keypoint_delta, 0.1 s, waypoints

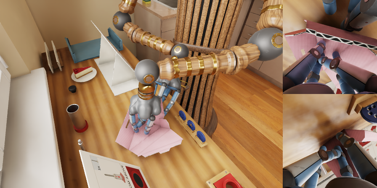R 58 611 540, -39 66 -64, -30 -75 -59, 0, tips 0 27 160, 32 5 189, -1 32 189, -32 3 190. L -10 616 451, -6 100 -1, 89 6 45, 0, tips 0 -28 160, 24 -5 188, -1 -37 190, -28 -4 189. Base. Camera 646, -3 69 72, 100 4 0

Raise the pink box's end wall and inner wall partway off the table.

R517495540512508503512510501t500502498i501500500m500499500r500500500 L502507498499501503500501503t500499499i508500501m500502500r479501502 B500500500
